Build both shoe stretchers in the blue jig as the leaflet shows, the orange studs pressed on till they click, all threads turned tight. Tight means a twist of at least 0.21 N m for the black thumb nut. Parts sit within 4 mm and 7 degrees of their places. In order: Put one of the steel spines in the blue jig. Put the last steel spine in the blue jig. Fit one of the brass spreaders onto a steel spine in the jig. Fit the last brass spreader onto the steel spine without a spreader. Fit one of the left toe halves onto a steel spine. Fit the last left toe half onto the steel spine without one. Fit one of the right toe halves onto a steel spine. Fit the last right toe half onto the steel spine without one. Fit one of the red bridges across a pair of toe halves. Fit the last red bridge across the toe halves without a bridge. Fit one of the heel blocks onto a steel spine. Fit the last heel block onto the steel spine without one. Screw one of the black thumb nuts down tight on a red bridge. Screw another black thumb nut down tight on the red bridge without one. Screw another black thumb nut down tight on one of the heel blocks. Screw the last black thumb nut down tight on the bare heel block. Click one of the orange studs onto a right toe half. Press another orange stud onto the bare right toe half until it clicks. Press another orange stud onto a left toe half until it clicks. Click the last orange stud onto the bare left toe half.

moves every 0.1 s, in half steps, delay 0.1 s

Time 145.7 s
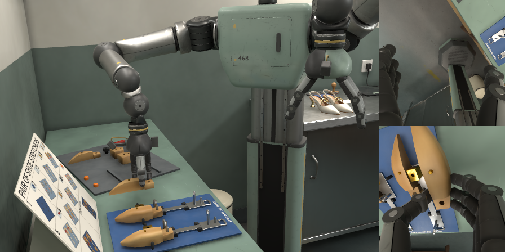C517 R460622510501599489486511598021t500479644i523520647m500519646r477519647e426531580 L572557446501600500411501545126t500576645i523426647m500426647r477426647e638467476

R523518470e510496454
R511516488
Rt500522491i500485495
R501500502
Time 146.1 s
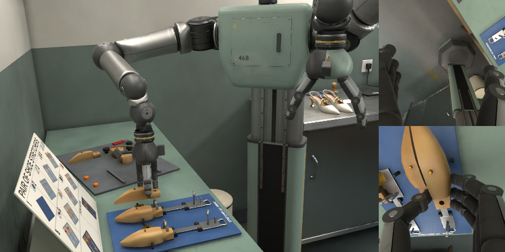C517 R463625506501599489487511599021t500479644i523519647m500519646r477519647e427531574 L572557446501600500411501545126t500576645i523426647m500426647r477426647e638467476

R501498502
hold
R501498502500502500500
R497498502500504500500
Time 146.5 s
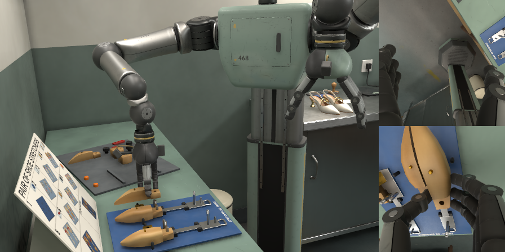C517 R463625506501599489488511599021t500479644i523520647m500519646r477519647e427531574 L572557446501600500411501545126t500576645i523426647m500426647r477426647e638467476

R496500501500506500500
R498502501
R501502502
R501502502
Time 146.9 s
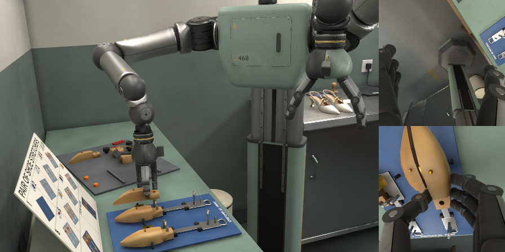C517 R462626506501599489490511599021t500479644i523520647m500519646r477519647e427532574 L572557446501600500411501545126t500576645i523426647m500426647r477426647e638467476

R501502502
hold
R501502502
hold
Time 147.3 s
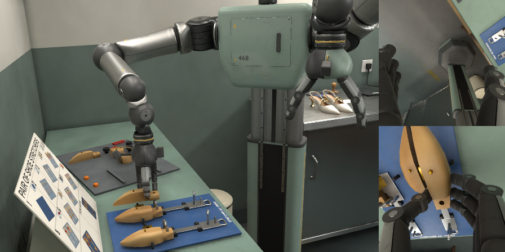C517 R462627505501599489490511599021t500479644i523520647m500519646r477519647e427532574 L572557446501600500411501545126t500576645i523426647m500426647r477426647e638467476

R502502503
R502504503
R501506502
R501504502
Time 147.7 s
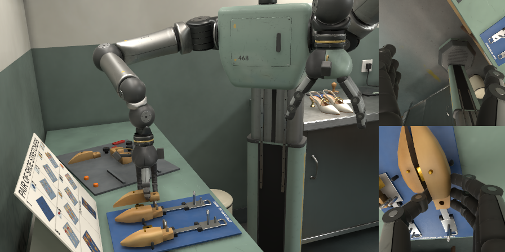C517 R462628506501599489490511599021t500479644i523520647m500519646r477519647e427533574 L572557446501600500411501545126t500576645i523426647m500426647r477426647e638467476

R501502502
hold
R501502502
R501502502
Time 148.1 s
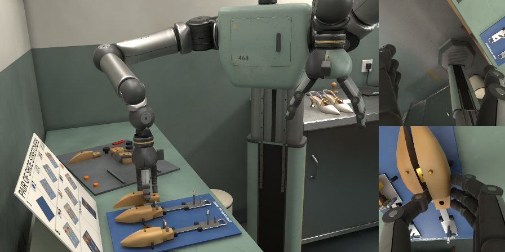C517 R462629506501599489490511599021t500479644i523520647m500519646r477519647e428533574 L572557446501600500411501545126t500576645i523426647m500426647r477426647e638467476

R501504502
R501506502
R501508502500498500500
R501510502500496500500
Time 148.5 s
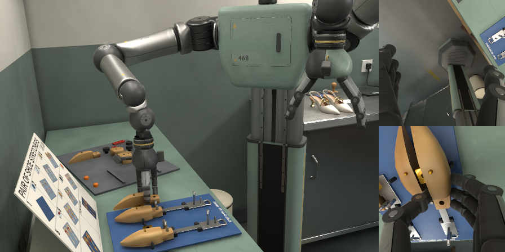C517 R462630505501599489490511599021t500479644i523520647m500519646r477519647e428534574 L572557446501600500411501545126t500576645i523426647m500426647r477426647e638467476

R501510502
R501510502498498501500
R501508502
R501508502500498500500
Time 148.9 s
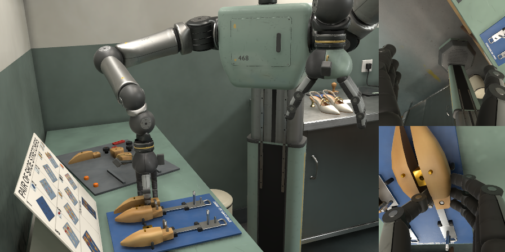C517 R462633505501599489488511599021t500479644i523519647m500519646r477519647e428535574 L572557446501600500411501545126t500576645i523426647m500426647r477426647e638467476

R501510502
R501510502
R501506502
R501504502
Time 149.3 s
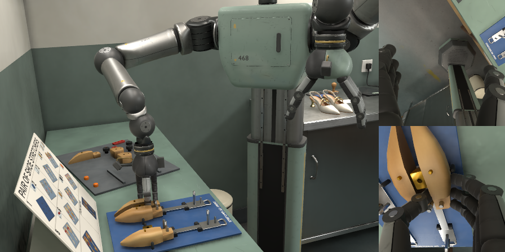C517 R462635505501599489487511599021t500479644i523519647m500519646r477519647e428536573 L572557446501600500411501545126t500576645i523426647m500426647r477426647e638467476

Ri500484494
hold
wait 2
R502502503t500511496i500492497m500495498r500493498
Rt500501500i500500501m500500501r500499500
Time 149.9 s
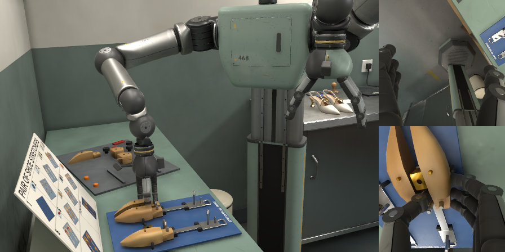C517 R462635505501599489487511599024t500478645i523521647m500520647r477520647e428536573 L572557446501600500411501545126t500576645i523426647m500426647r477426647e638467476

Rt500499500i500501500m500501500r500501500
hold
R501500504t500499500i500501500m500501500r500501500
R501496504i500501500m500501500r500501500
R502482503t500499500i500502500m500502500r500503500
R501468502r500502500
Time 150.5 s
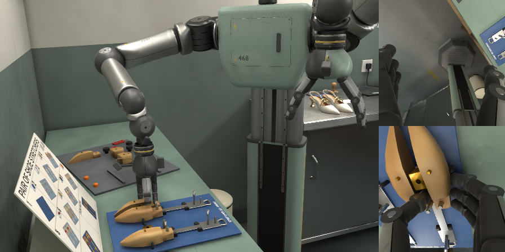C517 R462634506501599489487511599027t500476645i523522647m500521647r477521647e428535574 L572557446501600500411501545126t500576645i523426647m500426647r477426647e638467476

R499458503t500496500i500505500m500505500r500505500
R498456508m500505500
R489460522
R477464537500498500500t500498500i500502499
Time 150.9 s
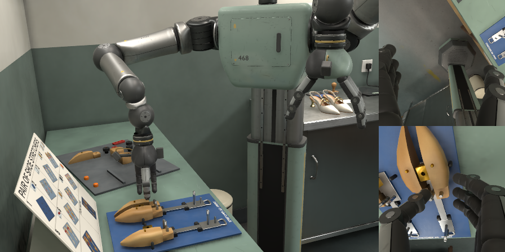C517 R461625508501599489487511599035t500473645i523526647m500525647r477526647e426531577 L572557446501600500411501545126t500576645i523426647m500426647r477426647e638467476

R462470562500496500500
R452476579500494500500t500499500
R446482588497494499500
R446486588497494499500
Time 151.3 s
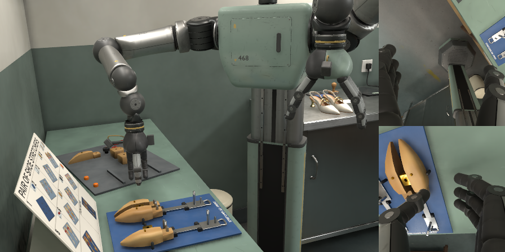C517 R451620523501599488484512598036t500472645i523527646m500526647r477526647e423527596 L572557446501600500411501545126t500576645i523426647m500426647r477426647e638467476

R446488591500494500500
R446488588500494500500
R445490589499494498500
R445490589499492498500
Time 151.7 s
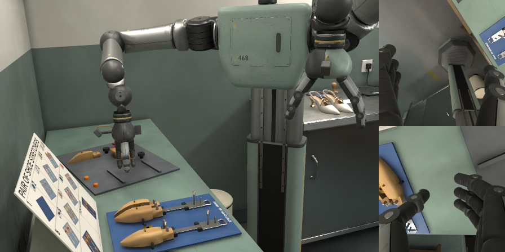C517 R439618542503599487479513597037t500472645i523527646m500526647r477526647e426522620 L572557446501600500411501545126t500576645i523426647m500426647r477426647e638467476

R446488591500492500500
R446488591498494501500
R446488591498494501500
R446488591500494500500e539484571 Le496502498
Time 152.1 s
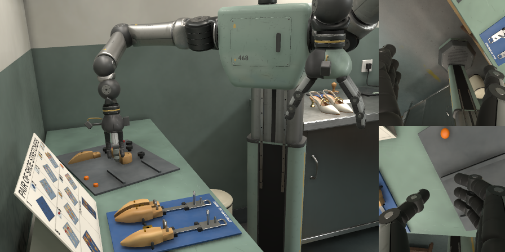C517 R427616562503599486474514596037t500472645i523527646m500526647r477526647e434516639 L572557446501600500411501545126t500576645i523426647m500426647r477426647e638467476

R446488591499494498500e539490561
R446490588499494498500
R444490592500494500500
R446488591498494501500
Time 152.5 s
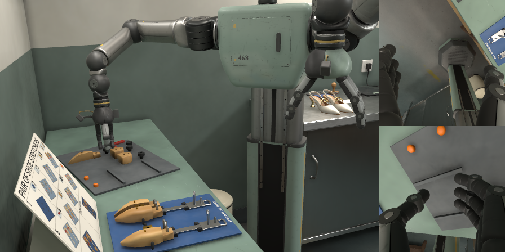C517 R413613584505599486469515594037t500472645i523527646m500526647r477526647e442513652 L572557446501600500411501545126t500576645i523426647m500426647r477426647e638467476

R447488589498494501500
R446488591500494500500e521492524
R445488589500494500500e515498514
R446492588500494500500
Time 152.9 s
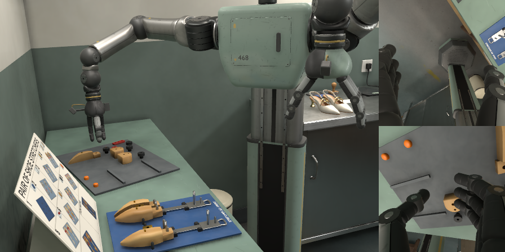C517 R402611601506599485466516593037t500472645i523527646m500526647r477526647e448510657 L572557446501600500411501545126t500576645i523426647m500426647r477426647e638468476

R448502587500494500500
R454512578498494501500
R464530564
R472546551501496502500
